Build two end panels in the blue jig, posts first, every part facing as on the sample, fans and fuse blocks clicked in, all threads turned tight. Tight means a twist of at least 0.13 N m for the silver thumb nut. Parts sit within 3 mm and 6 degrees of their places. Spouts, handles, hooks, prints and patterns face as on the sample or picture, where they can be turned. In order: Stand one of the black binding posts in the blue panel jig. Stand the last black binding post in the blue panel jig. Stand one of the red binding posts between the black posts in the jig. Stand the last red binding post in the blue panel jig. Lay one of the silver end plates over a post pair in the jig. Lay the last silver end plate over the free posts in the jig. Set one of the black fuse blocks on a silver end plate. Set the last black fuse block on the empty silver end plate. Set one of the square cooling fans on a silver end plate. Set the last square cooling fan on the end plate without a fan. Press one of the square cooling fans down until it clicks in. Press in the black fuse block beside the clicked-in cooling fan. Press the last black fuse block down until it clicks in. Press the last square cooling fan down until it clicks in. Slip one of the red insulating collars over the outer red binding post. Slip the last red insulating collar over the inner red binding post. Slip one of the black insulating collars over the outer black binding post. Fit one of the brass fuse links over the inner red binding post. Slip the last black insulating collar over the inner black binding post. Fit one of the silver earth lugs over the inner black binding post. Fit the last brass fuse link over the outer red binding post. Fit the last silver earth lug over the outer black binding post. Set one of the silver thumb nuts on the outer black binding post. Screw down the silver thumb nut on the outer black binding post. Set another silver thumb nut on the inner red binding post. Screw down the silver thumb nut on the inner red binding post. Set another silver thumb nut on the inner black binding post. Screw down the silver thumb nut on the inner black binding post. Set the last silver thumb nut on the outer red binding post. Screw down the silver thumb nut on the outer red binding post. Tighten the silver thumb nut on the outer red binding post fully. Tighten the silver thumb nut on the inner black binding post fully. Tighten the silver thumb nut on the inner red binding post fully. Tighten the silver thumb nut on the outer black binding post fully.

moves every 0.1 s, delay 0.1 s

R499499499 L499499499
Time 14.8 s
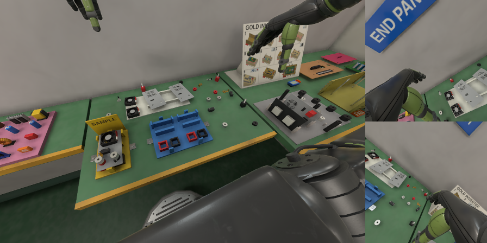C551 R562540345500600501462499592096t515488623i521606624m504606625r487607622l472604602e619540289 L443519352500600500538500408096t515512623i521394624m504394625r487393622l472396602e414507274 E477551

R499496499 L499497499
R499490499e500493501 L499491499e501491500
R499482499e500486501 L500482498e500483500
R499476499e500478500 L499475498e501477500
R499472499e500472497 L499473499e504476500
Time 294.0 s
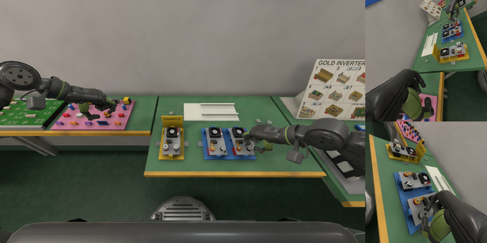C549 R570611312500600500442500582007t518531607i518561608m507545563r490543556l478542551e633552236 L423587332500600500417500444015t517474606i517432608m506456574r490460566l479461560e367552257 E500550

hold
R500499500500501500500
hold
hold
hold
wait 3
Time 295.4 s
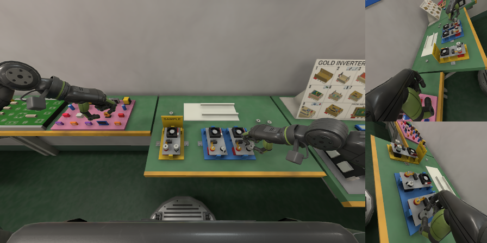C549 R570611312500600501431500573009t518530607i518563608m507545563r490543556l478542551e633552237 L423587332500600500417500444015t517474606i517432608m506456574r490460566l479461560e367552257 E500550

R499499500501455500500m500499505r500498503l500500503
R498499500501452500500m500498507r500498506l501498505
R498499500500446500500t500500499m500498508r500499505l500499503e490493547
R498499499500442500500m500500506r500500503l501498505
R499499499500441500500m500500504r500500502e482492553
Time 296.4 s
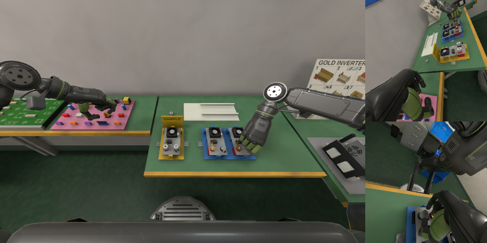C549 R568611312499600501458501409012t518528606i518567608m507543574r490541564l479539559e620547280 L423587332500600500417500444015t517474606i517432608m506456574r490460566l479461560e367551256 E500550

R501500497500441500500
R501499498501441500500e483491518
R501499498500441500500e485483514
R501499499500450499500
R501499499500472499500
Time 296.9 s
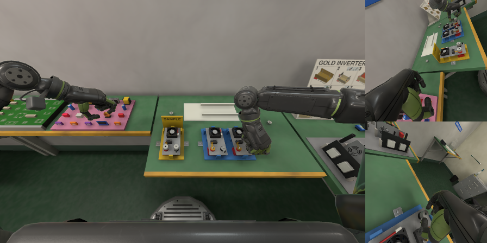C549 R568611311499600501563501422012t518528606i518567608m507543574r490541566l479539559e610542291 L423587332500600500417500444015t517474606i517432608m506456574r490460566l479461560e367551256 E500550

R501499499500492500500
hold
hold
hold
hold
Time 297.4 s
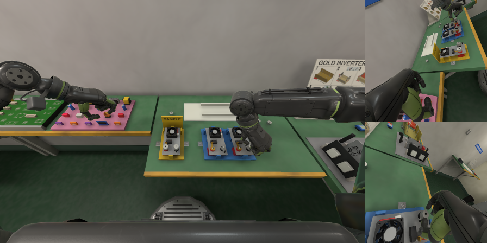C549 R568611311500600501580501440012t518528606i518567608m507543574r490541566l479539559e609540292 L423587332500600500417500444015t517474606i517432608m506456574r490460566l479461560e367552257 E500550

R501500498
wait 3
Rt500505500i500495500
R501500499500501500500
R501500499500502500500i500495500
R500499499500506500500t500497500i501495500
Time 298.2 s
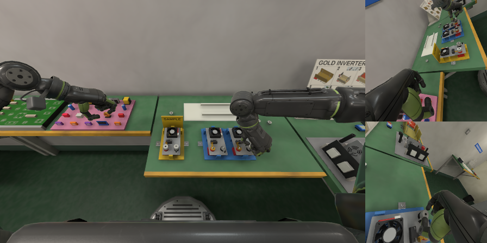C549 R569611311500600501579501439008t518531606i518563608m507543574r490541566l479539559e609541292 L423587332500600500417500444015t517474606i517432608m506456574r490460566l479461560e367552257 E500550

R500499499500526500500t500499500i500498499m500500499e502500498
R500500499500547501500t500502498i500496497m500500497r500500498l500500498
R500500500500557501500i500498498r500500497
R500499501500559500500t500504499i500496499m500500497l501500497e516504483
R500499501500559500500i501495498m500500497r500500497
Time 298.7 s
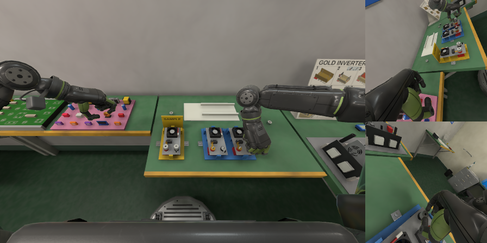C549 R568611311500600501532501405007t518531606i518561607m507543572r490541564l478539558e612542289 L423586332500600500417500444015t517474606i517432608m506456574r490460566l479461560e367551257 E500550

R501499500501559500500t500504499i501494498m500500497r500500497l501501498
R501500500501559500500t501506498i502493497m500500497l500500498e526505463
R501500500500559500500t501506497i502492496m500500497r500500497l500500498
R502500500500559501500
R502500500501559501500m500500497r500501497l500501498
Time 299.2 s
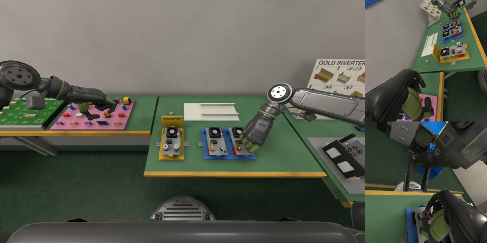C549 R568611312501600501429501429006t518531607i519561608m507544568r490541560l479540555e623545273 L423586332500600500417500444015t517474606i517432608m506456574r490460566l479461560e367551257 E500550

R502500499501559500500
R502500498500558500500
R502500498500552500500i500492497m500501498r499501498l500501498
R502500498501547500500
R501500498501543500500
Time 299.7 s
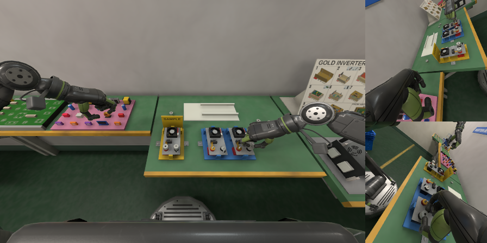C549 R569610312500600500404500528006t518531607i519561608m507544564r490542557l478541552e632550246 L423586332500600500417500444015t517474606i517432608m506456574r490460566l479461560e367552257 E500550

R501500498501540500500
R501500498500538499500
R501500498500533499500
R500500499501519499500
hold
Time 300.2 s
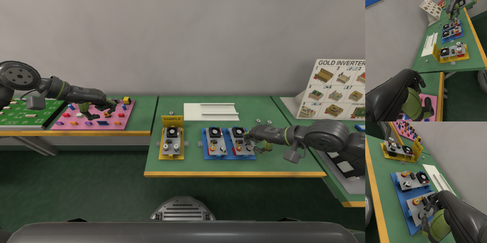C549 R570610312500600500447500585006t518531607i518561608m507545563r490542556l478541551e633552235 L423586332500600500417500444015t517474606i517432608m506456574r490460566l479461560e367552257 E500550

R500500500500501500500
R500500499500500500500
hold
hold
R500500500500498500500t500504498i501495498r500501500
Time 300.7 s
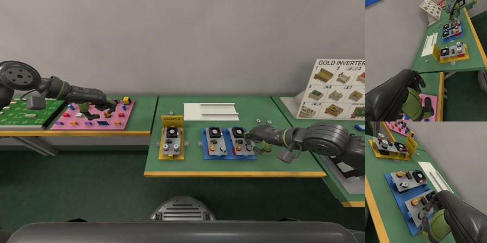C549 R570610312500600501452499588006t518531607i518561608m507545563r490542556l478541551e633552235 L423586332500600500417500444015t517474606i517432608m506456574r490460566l479461560e367552257 E500550

R500500500500495500500t500501500i500499500r500501500
R500500499500482500500t500498500i500502500r500499500
R500500500500469500500t500496501i500504500r500499500
R500500501500463500500t500495500i500505500
R499500501500459500500t500497500
